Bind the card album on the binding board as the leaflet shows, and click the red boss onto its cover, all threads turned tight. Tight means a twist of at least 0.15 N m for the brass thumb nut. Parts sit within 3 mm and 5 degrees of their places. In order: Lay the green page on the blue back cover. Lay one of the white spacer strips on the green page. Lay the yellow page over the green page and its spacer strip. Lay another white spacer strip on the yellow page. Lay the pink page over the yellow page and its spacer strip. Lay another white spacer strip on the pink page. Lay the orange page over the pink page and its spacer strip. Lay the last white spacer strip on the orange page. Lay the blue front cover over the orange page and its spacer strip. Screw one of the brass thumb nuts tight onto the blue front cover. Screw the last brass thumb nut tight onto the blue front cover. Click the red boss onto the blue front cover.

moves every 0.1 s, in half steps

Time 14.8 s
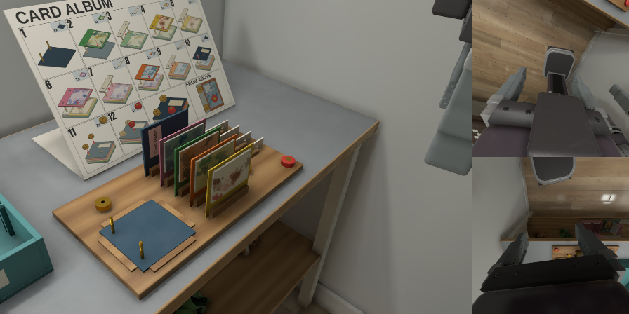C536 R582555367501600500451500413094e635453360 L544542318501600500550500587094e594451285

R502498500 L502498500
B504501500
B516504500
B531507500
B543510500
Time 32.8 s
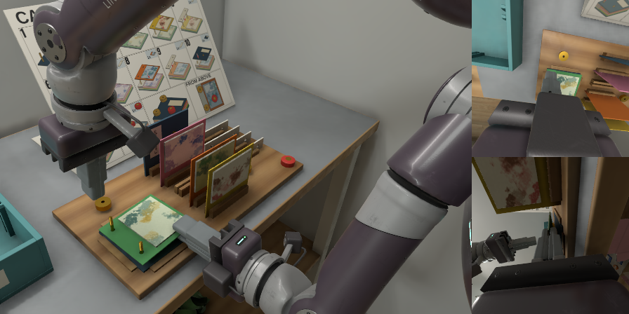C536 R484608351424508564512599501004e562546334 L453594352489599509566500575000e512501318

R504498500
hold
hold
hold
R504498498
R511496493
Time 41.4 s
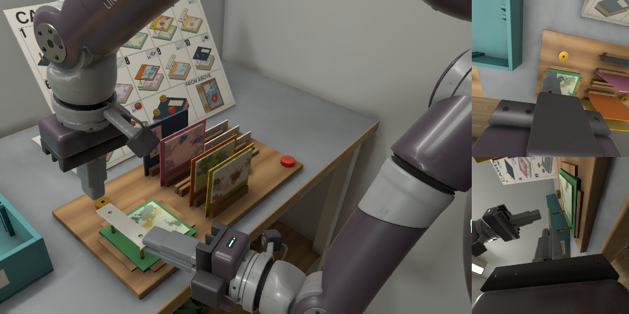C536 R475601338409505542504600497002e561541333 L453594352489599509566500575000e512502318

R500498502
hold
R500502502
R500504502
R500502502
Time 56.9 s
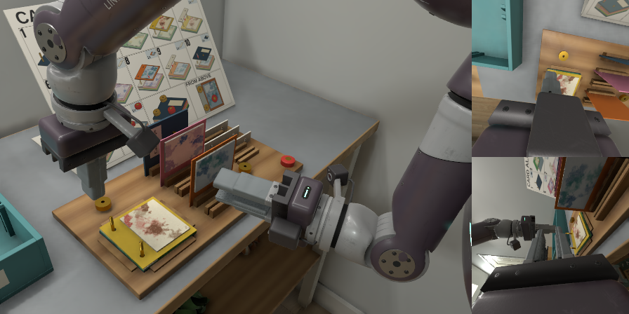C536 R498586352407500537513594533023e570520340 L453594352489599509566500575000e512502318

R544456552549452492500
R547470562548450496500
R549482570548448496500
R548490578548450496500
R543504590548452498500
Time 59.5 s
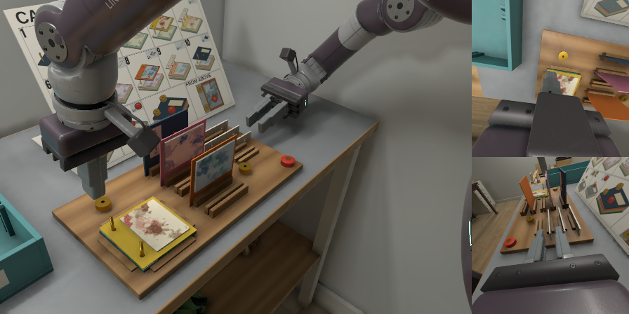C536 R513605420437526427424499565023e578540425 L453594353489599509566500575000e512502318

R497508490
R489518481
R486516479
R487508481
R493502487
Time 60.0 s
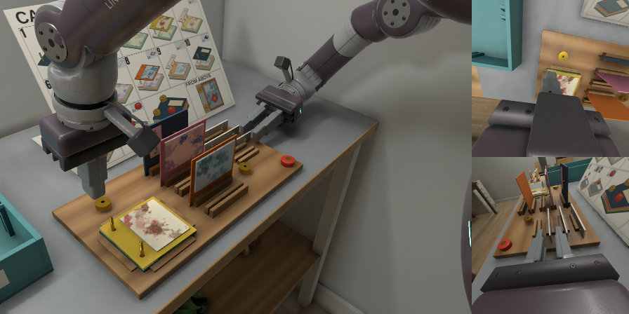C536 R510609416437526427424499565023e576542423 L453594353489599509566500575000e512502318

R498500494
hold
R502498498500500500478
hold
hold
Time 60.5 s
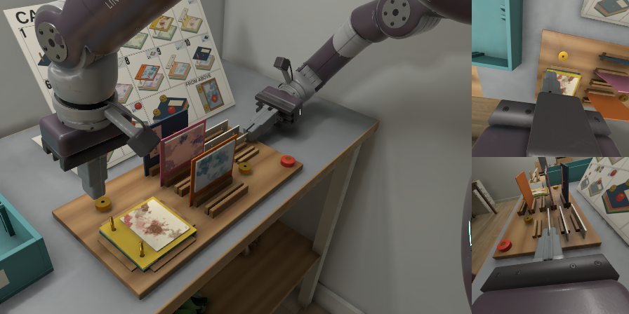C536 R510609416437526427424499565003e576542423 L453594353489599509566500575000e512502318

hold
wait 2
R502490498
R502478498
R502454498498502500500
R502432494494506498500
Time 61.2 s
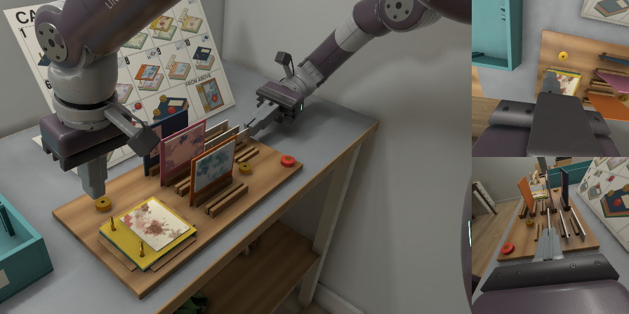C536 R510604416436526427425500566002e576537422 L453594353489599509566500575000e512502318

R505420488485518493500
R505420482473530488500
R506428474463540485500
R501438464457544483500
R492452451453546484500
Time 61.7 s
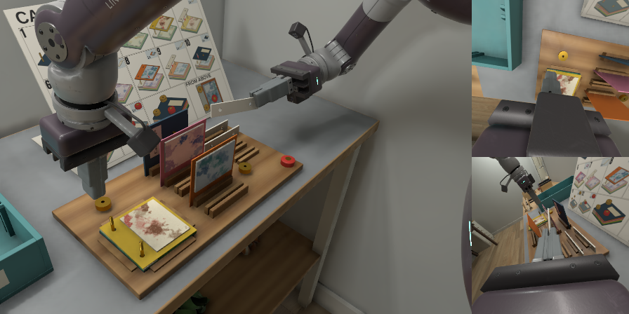C536 R511585411419518444449527582002e582516414 L454594353489599509566500575000e512502318

R485466441453546486500
R481474436453546488500
R477478434451546490500
R473484432450546496500
R470490427450544500500
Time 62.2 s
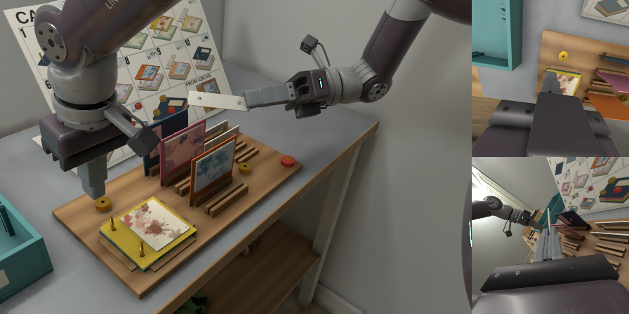C536 R505578394403510477489568573002e579507395 L453594353489599509566500575000e512502318

R468494427450544504500
R468496425449546506500
R466500421451546508500
R465502413453544510500
R462506405455544516500
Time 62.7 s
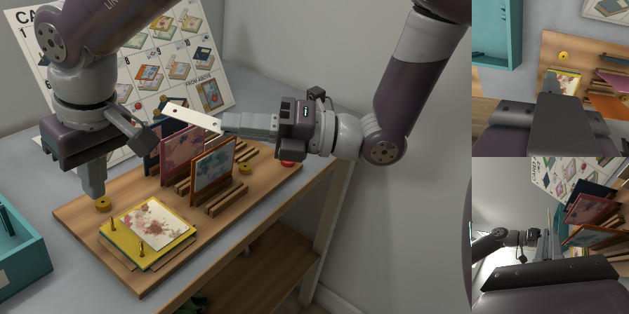C536 R496578373401503516509593536002e571510365 L453594352489599509566500575000e512502318

R460512400456544519500
R462522399461540517500
R466536403465530511500
R469556411474514504500
R466572423482500499500
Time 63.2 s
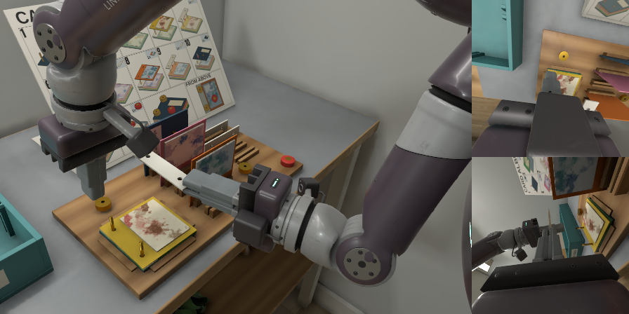C536 R486587347411501545503600502002e566525337 L453594352489599509566500575000e512502318

R454572444490496499500
R447564464494496500500
R457542483498496498500
R474520496
R488504501
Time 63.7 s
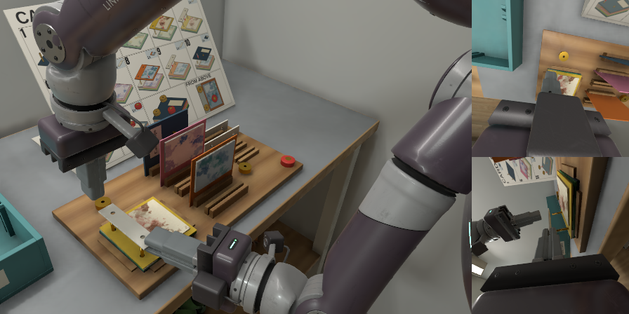C536 R475602338410505543504600497002e561541333 L453594352489599509566500575000e512502318

hold
hold
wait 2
R502498502
R504498504
hold
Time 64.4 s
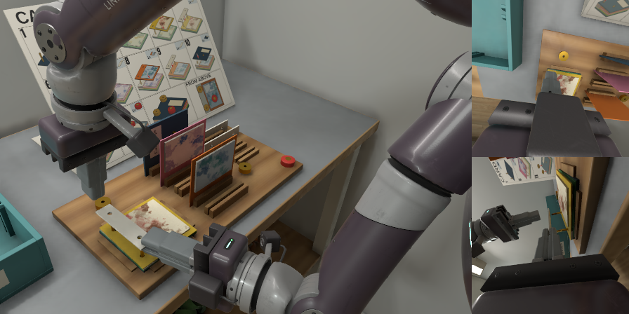C536 R475602338410505543504600497002e561542333 L453594352489599509566500575000e512502318

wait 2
R502498500
R500500500
R500504500
R502508502
R504510502
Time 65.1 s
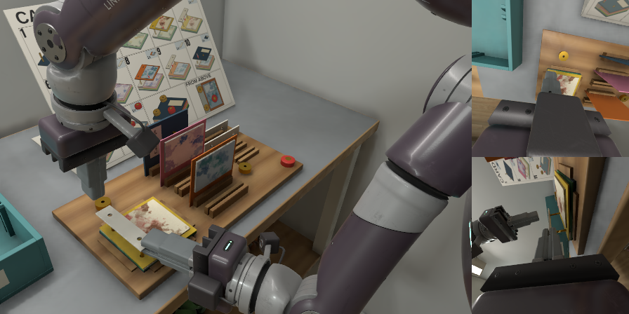C536 R474603339410505543504600497002e560543333 L453594352489599509566500575000e512502318

R504508500
R502508500502498494500
R502508500505498488500
R502508500505498486500
R502508500505500488500
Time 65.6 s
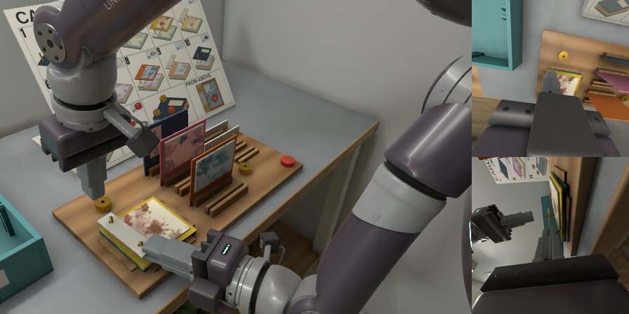C536 R474606339410510542511599500002e560543333 L453594352489599509566500575000e512502318

R502504500503500492500
hold
hold
R502498500500500500510
R502498500500500500506
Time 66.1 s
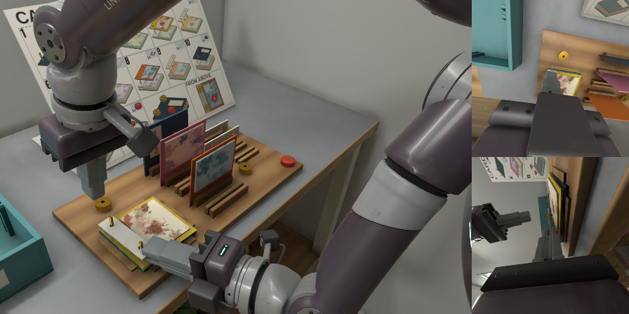C536 R474607339410512543514599502008e560542333 L453594352489599509566500575000e512502318

hold
R504500502
hold
R504498500
R506496496
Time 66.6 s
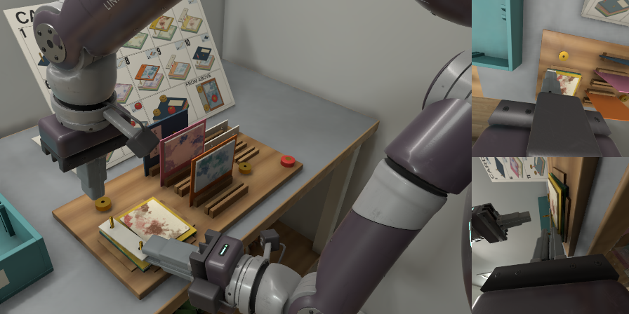C536 R475607339410512543515599502007e560542333 L453594352489599509566500575000e512502318

R515494489
R527486484502498502520
R539462491510494505500
R546436504516490505500
R554424526524486504500
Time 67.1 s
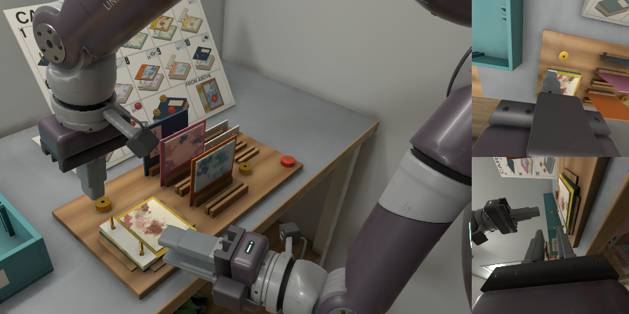C536 R482599336408508539512599508027e564534332 L453594352489599509566500575000e512502318

R562426549532482503500
R569434564538478499500
R570444572540476497500
R566452578546470500500
R560462579550464500500
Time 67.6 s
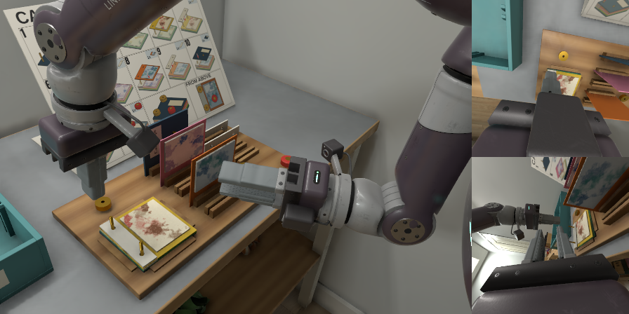C536 R499583353402499518507590544027e570516347 L453594352489599509566500575000e512502318

R556470581552460500500e512472623
R548478582552458500500e515478642 Le498502502
R527488584552458506500
R507498589549456512500
R494506594549454514500
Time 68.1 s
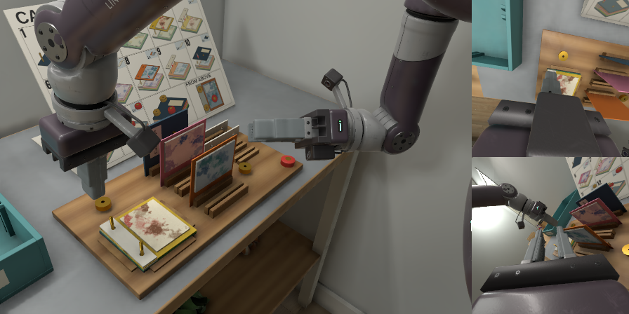C536 R508578374403497478481561577027e573512384 L453594352489599509566500575000e512502318

R486510595549454516500
R481518589547456518500
R472526578547456520500
R457540561544456522500
R444550544538456525500
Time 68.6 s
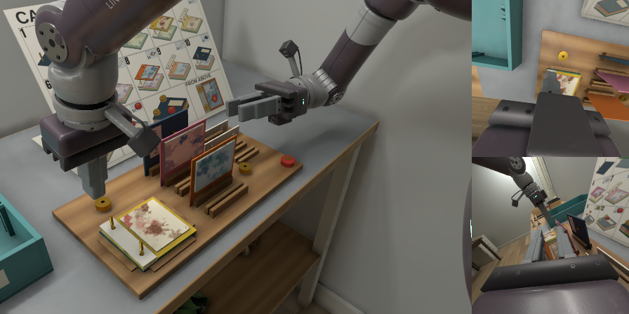C536 R500585396422498438439519577027e572526409 L454594353489599509566500575000e512502318

R450546528528466520500
R467532515519478516500
R484512505509490509500
R496500498504498502500
hold
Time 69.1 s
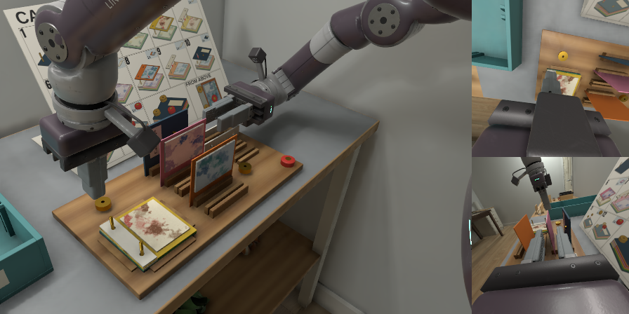C536 R492593401435500424424499565027e566543414 L454594353489599509566500575000e512502318

hold
hold
R500498498
R500498496
R500498494
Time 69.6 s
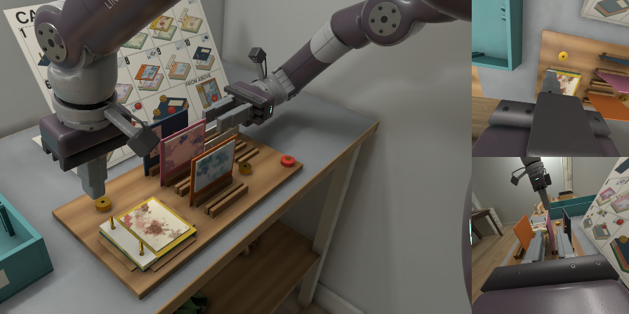C536 R492593400435500424424499565027e566542413 L453594353489599509566500575000e512502318

R500498496
hold
hold
R491500485
R480500472
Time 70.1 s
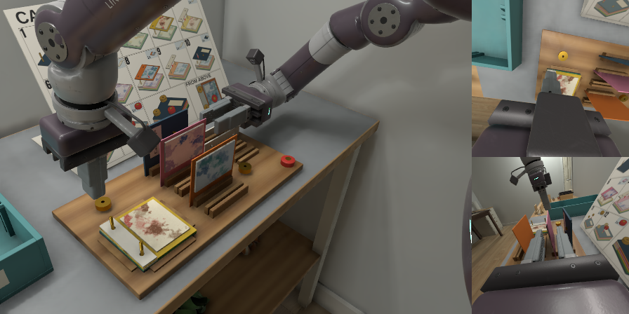C536 R490593398435500424424500565027e565542413 L454594353489599509566500575000e512502318

R478500470
R484500477
R491498487
hold
hold
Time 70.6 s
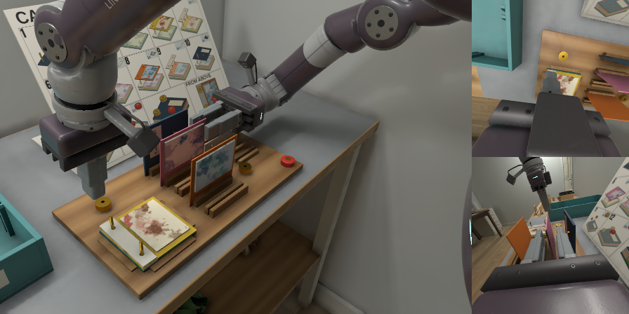C536 R487593394435500424424499565027e563543410 L453594353489599509566500575000e512502318

R504498498500498500473
hold
hold
hold
R500498500
hold
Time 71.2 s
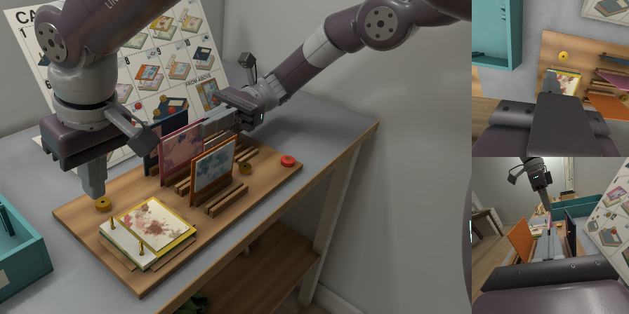C536 R487593394436501423423500564004e563543410 L453594353489599509566500575000e512502318

hold
R500498500500502502500
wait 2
R500490498
R500476498
R502452500
R502428500
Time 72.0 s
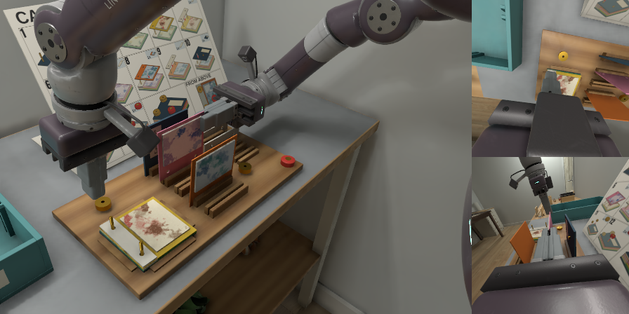C536 R487588394435500424424500565004e563539410 L453594353489599509566500575000e512502318

R504404498
R504392494498502498500
R505406492491510493500
R505434488481522488500
R505466484469536481500
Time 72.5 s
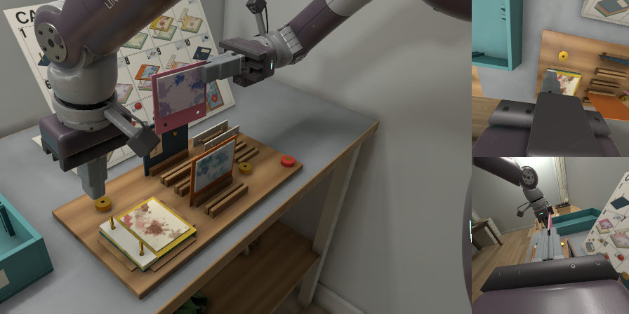C536 R487565393428499430430508571004e569517405 L453594353489599509566500575000e512502318

R505488482464546475500
R507500483460548475500
R508506481458546479500
R508510481453546482500
R508512481451546488500
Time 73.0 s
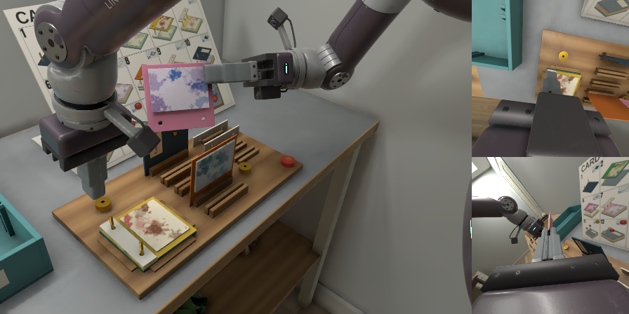C536 R489566388405497468471549582004e575507391 L453594352489599509566500575000e512502318

R508516479449546490500
R508518477448546492500
R506518472448546498500
R505520466448544504500
R503524460449544510500
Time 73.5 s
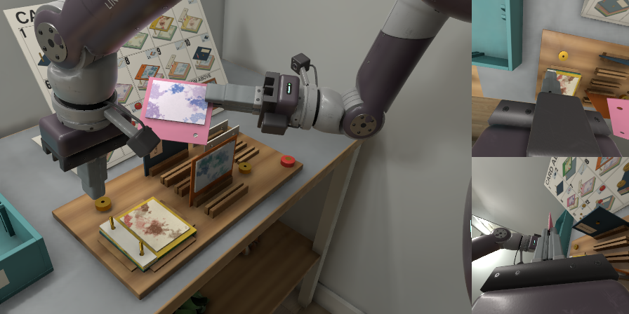C536 R490571382401498512505584554004e572507372 L453594352489599509566500575000e512502318

R502524454451544514500
R504528444453544514500
R505530434455542514500
R505532416461536515500
R504536402469532516500
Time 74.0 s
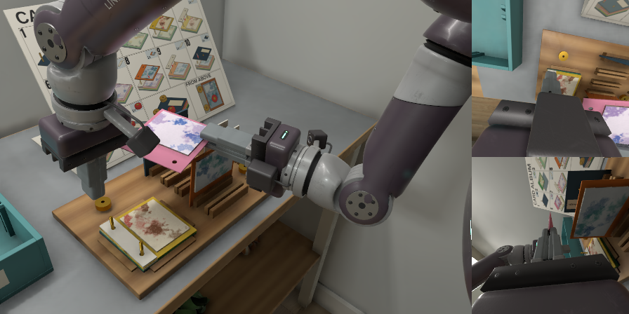C536 R491579365413498550505599513004e569517347 L453594352489599509566500575000e512502318

R501552410477528512500
R494568429483520507500
R479580460492512501500
R467582485496506498500
R468560503
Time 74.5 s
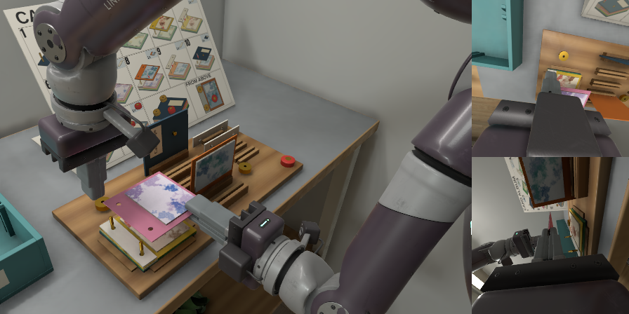C536 R487598349424500565501600500004e563540332 L453594352489599509566500575000e512502318

R477530510
R489508509
hold
hold
hold
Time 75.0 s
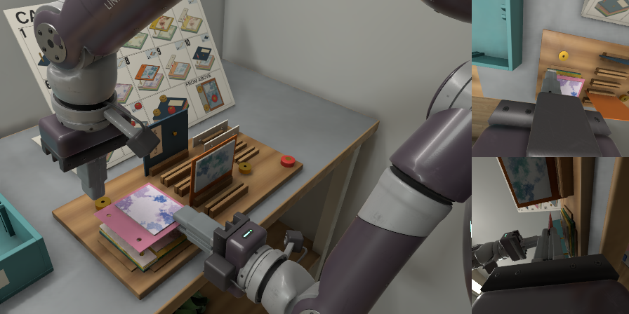C536 R484602350423501564501600500004e562544333 L453594352489599509566500575000e512502318

hold
R502498502
R504498504
hold
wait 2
R504498500500502502500
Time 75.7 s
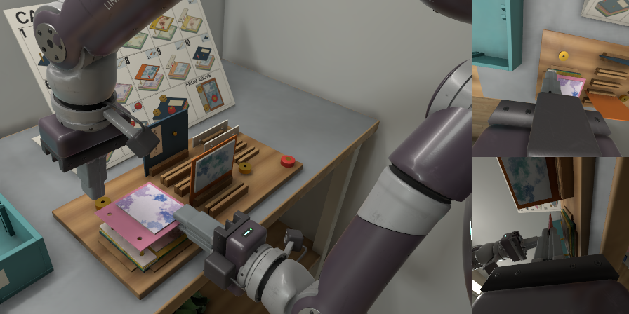C536 R484602351423501564501600500004e562544333 L453594352489599509566500575000e512502318

R506500500
R504502500
R504502500
R502504502
R502504502500500498500
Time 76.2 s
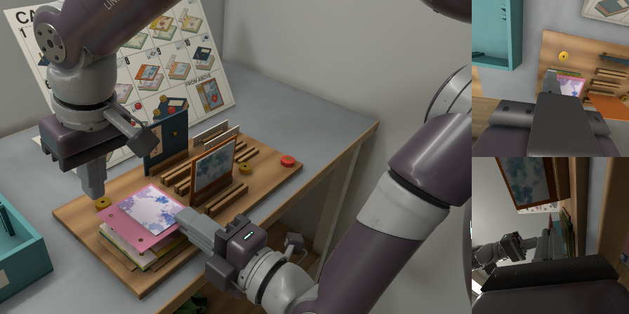C536 R484604351424501565501600500004e562545333 L453594352489599509566500575000e512502318

R502504500500500494500
R502506500501500488500
R502506500503500486500
R502506502503500486500
hold
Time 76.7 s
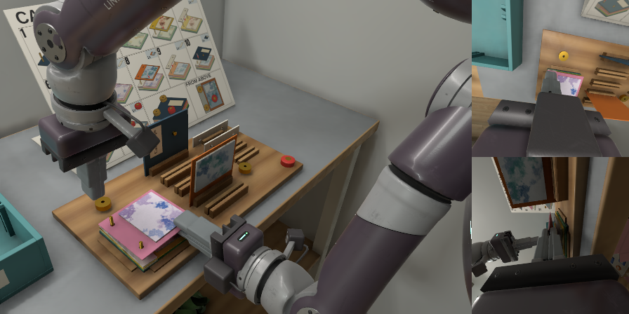C536 R484606351424508565512599502004e561544333 L453594352489599509566500575000e512502318

hold
hold
R502498500500500500510
R502498500500500500506
hold
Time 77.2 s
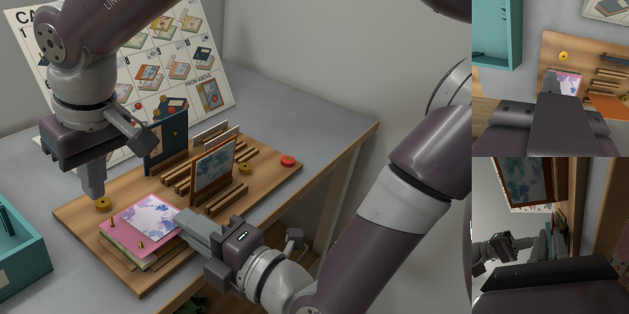C536 R484606351424508565512599502010e561543333 L453594352489599509566500575000e512502318

hold
R504498500
R506498498
R513494493
R525488484502498500500
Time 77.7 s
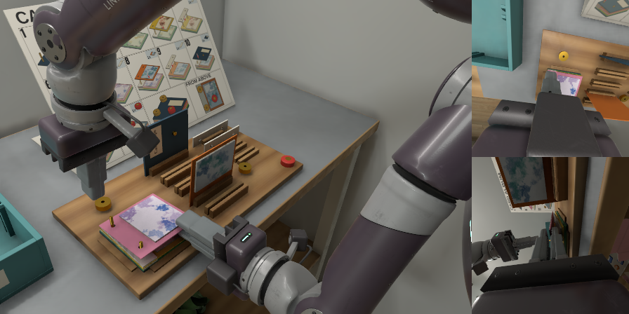C536 R486605350424508565512599502010e562543332 L453594352489599509566500575000e512502318

R535468485506492500513
R543438493514482501500
R546420508524470496500
R545418520535460491500
R543428534543454489500
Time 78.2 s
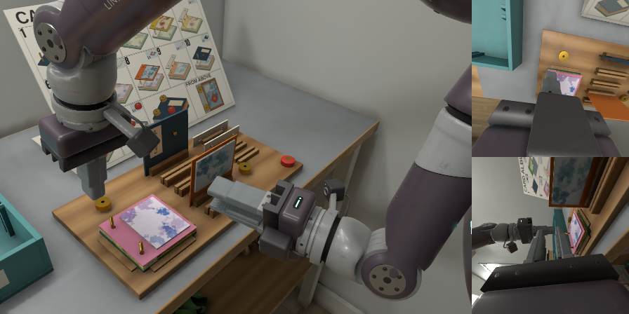C536 R496588351410501543513596526023e569525336 L453594352489599509566500575000e512502318

R545442544549452490500
R546456552551450492500
R547468560551448494500
R549480570548448496500
R546490580548450498500e521484660
